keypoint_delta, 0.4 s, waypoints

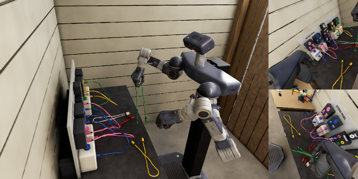R 58 668 1192, 18 96 20, -65 27 -71, 0, tips 18 37 107, 19 54 108, 7 45 64, -10 42 58, -22 41 52. L 154 627 716, -17 96 22, 96 22 -20, 12, tips 15 -28 124, 16 -66 125, 6 -44 75, -10 -40 66, -21 -39 59. Base. Camera 1014, 1 51 86, 100 -2 0

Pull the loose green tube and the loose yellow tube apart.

R490480529516495501507499499t500505498i501496498m500500500r500500500l501499501 L500500500t500500500i500500500m500500500r500500499l501500499 B500500500
